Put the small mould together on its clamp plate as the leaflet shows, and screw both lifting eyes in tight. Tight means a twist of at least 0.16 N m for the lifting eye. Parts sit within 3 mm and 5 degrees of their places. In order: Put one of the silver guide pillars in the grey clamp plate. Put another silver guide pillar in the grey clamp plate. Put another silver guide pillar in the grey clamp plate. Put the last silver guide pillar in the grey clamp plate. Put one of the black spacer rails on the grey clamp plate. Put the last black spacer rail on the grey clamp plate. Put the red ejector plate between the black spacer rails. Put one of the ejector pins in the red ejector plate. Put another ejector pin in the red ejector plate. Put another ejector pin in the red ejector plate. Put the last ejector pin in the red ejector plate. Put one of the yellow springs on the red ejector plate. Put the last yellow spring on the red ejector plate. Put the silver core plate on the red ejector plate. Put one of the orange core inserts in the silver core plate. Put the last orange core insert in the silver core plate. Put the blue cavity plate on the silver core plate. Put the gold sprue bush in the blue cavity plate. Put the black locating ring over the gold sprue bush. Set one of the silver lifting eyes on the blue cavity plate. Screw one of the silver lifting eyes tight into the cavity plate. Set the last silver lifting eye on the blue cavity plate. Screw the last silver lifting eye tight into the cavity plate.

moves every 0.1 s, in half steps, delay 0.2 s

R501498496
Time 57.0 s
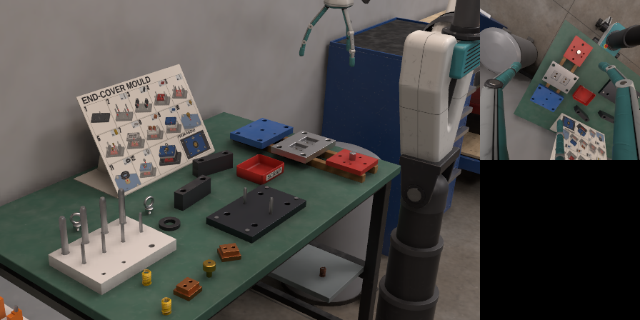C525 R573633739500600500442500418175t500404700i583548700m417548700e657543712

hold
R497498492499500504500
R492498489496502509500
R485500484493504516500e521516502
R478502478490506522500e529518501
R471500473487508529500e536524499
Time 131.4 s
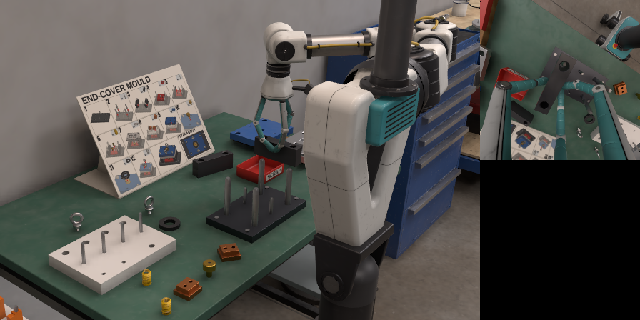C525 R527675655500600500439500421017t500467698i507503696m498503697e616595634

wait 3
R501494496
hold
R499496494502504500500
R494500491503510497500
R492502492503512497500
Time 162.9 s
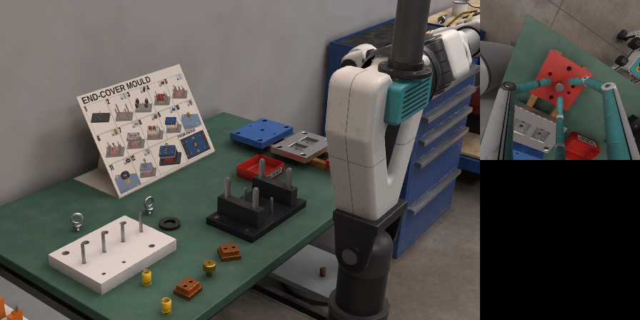C525 R590703713500600500439500421043t500472700i524514699m476514699e646593647

Rt500503500i498499500m502499500
Rt500506500i496498500m504498500
hold
Rt500505500i496498500m504498500
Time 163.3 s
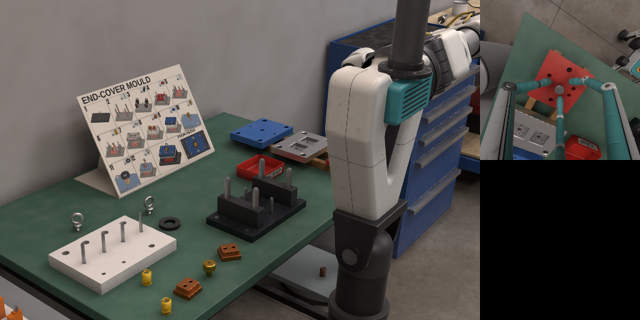C525 R590704713500600500439500421040t500474700i523514699m477513699e645593648

Rt500505500i497498500m504498500
Rt500505500i497498500m504498500
Rt500505500i497498501m504498501
Rt500505500i497498501m504498501
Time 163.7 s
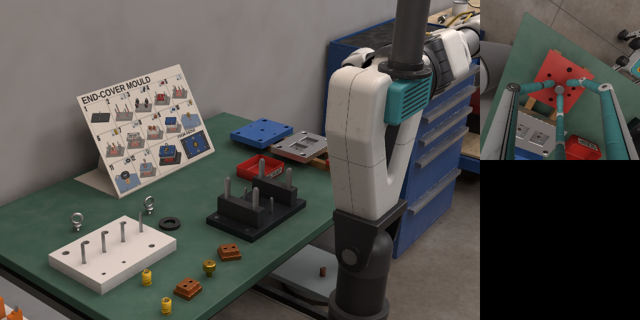C525 R590704713500600500439500421026t500482700i518511699m483510699e645593647

Rt500506500i496498500m504497500
Rt500500499i495497500m505497500
R499498496t500499499i495497499m501499499
Ri495497500
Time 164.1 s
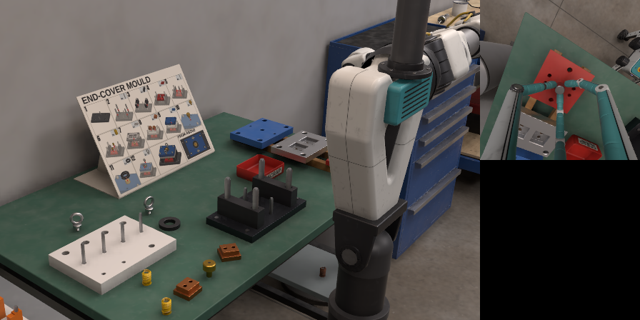C525 R590704713500600500439500421018t500485700i514508700m487508700e645593647

Rt500507498i493496497m508495497
Rt500518494i481489491m522488491
Rt500523491i474485487m529484487
hold
Rt500521492m527484487
Rt500520493
Rm527483487
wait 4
R497494497
hold
hold
R499494496
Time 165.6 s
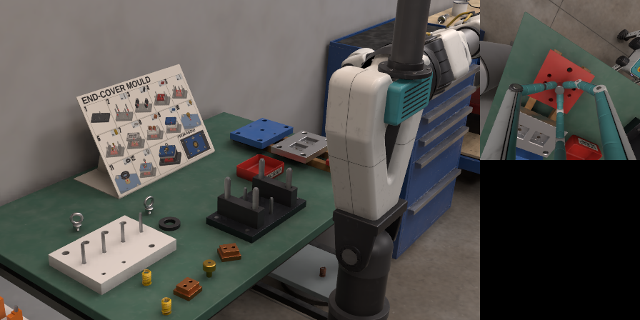C525 R590705713500600500439500421014t500486698i511506699m489507699e645593648

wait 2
R501484496
R501470496
R499450496t500522492i473484486m528482486
R501430496t500525491i469482484m532480484
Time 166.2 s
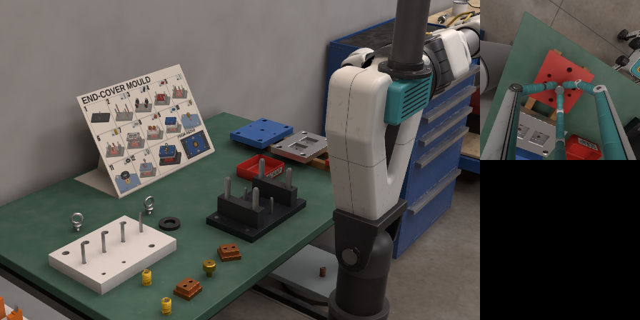C525 R590704713500600500439500421014t500486698i511506699m489507699e645593647

R501400496t500527489i466480481m535478481
R499378494t500528488i465479480m537477480
R484370483
R468380466
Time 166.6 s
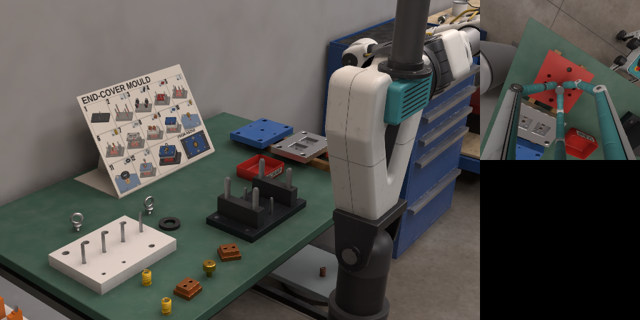C525 R590693713500600500439500421013t500487698i511506699m489507699e649590645

R442414441
R424448422
R408476407i464480480m536476479
R403488404
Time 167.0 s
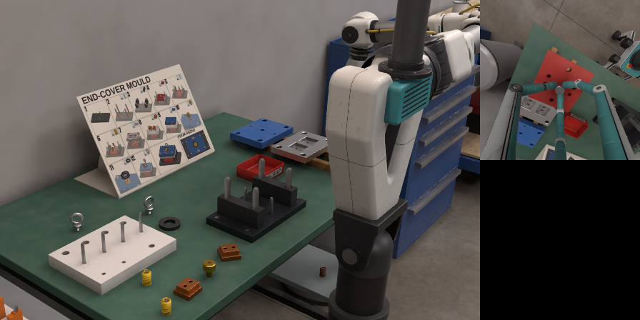C525 R584676707500600500439500421013t500487698i511506699m489507699e651588643

R401494401
R401494401
R401494401
R403494400
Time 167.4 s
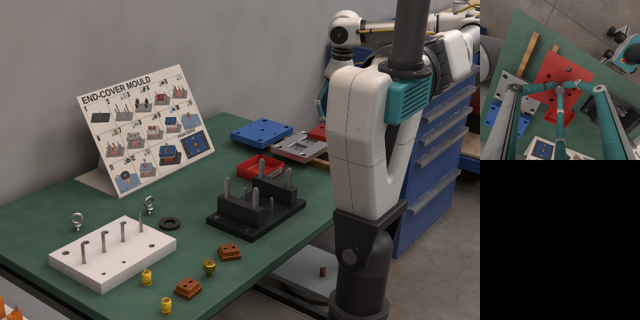C525 R568674692500600501439500421013t500487698i511506699m489507699e647590646

R403494400
R403494400
R401494401m535475480e438524536
R401494401e430524536
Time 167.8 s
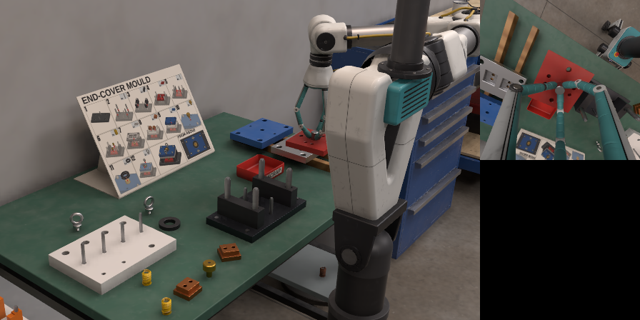C525 R552674676500600500439500421013t500487698i511506699m489507699e639594651

R401492403e422524535
R403492402e413528533
R403494402e411528532
R405494404e404528527
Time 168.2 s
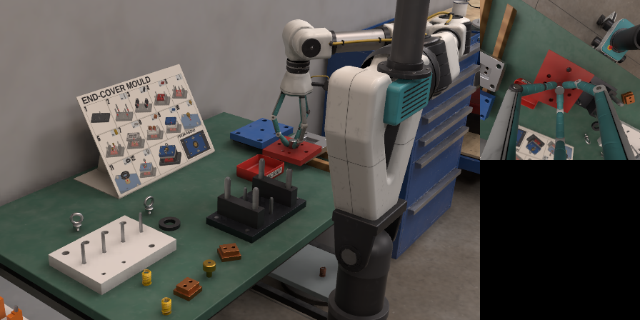C525 R536674660500600500439500421013t500487698i510506699m489507699e625598658

R418498415e412524521
R434500431
R460500456
R480498476498500502500
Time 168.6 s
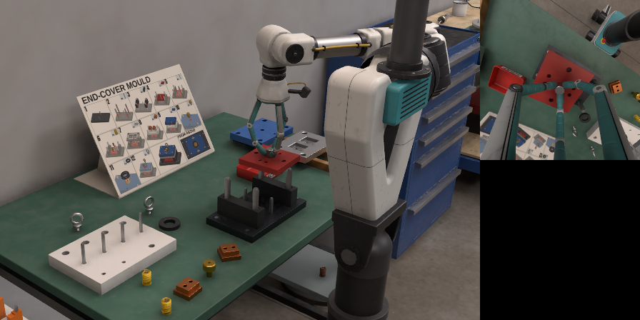C525 R521675646500600500439500421013t500487698i510506699m489507699e609603662

hold
hold
hold
hold
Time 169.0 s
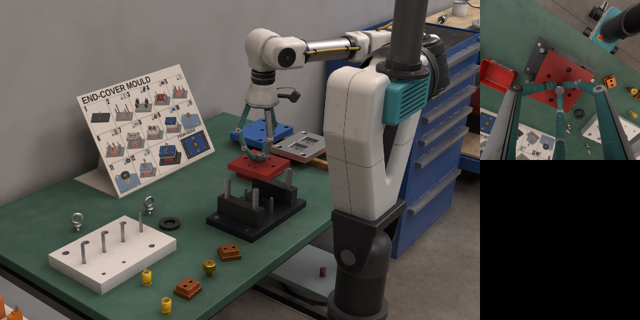C525 R517675642499600500439499421013t500487698i510506699m489507699e606604662

Rm536475479
hold
R501496496502500500500
hold
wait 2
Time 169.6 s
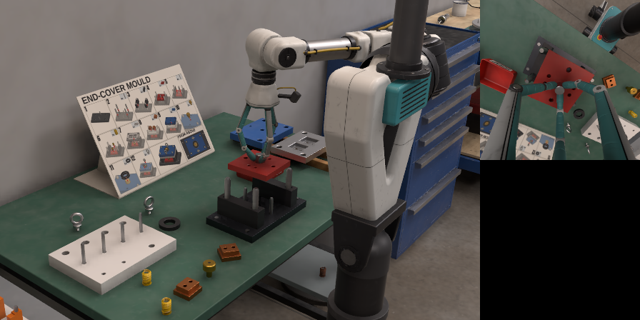C525 R517676642499600500439499421013t500487698i510506699m489507699e606604662

R503514497500502500500
R503534497
R505556497498504500500
R502562498
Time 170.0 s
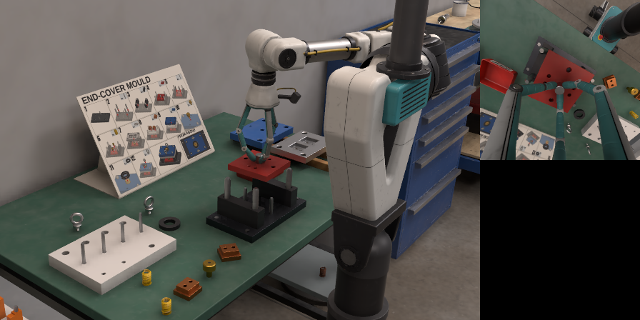C525 R517677642499600500439500421013t500487698i510506699m489507699e606605662

R501562496498504502500
R501552496
R502532498
hold
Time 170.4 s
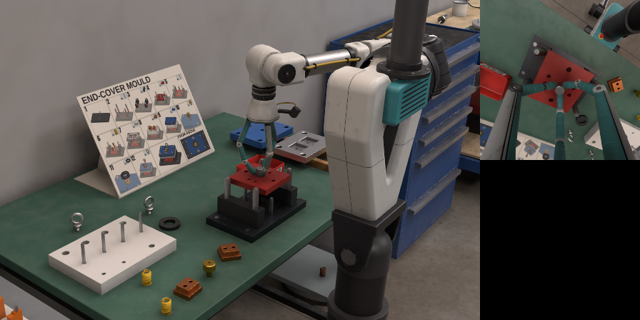C525 R517688642499600499437498422013t500487698i510506699m488507699e607609661

hold
hold
R501494496
hold
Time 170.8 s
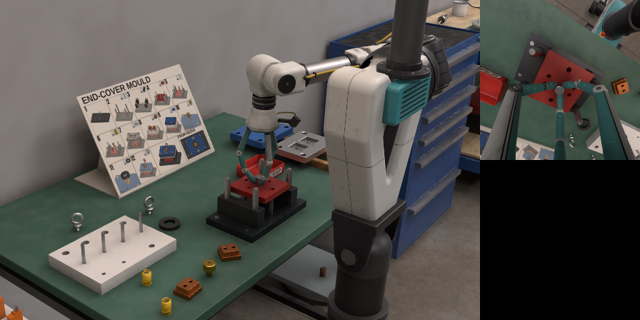C525 R517692642498600499437498423013t500487698i510506699m488507699e607610661

R501496496t499527489i464481480m536474479
R499500496500502502500
R499502496
hold
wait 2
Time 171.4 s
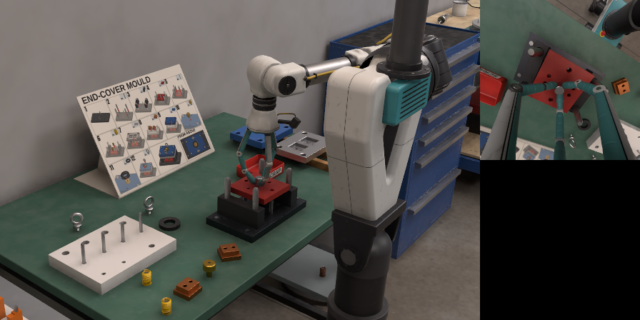C525 R517693642498600499436498423013t500486698i510506699m488506699e608610661

R501494496
R501498496
R501502496
R501504496
R499506496
